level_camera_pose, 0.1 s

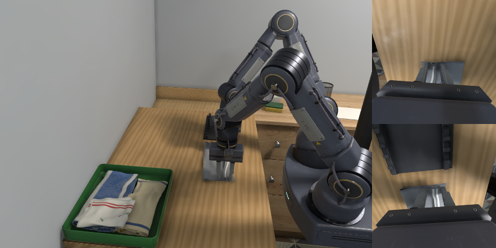R 174 692 1175, 1 100 -1, 99 -1 -13, 37. L 150 691 962, 3 100 -1, -99 3 14, 31. Base. Camera 706, 1 46 89, 100 -2 0
R543673544501600499599499487037 L538673491503600499401503514031 B500500500

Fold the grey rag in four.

R544674544501600499599499487037 L538673490503600499401503514031
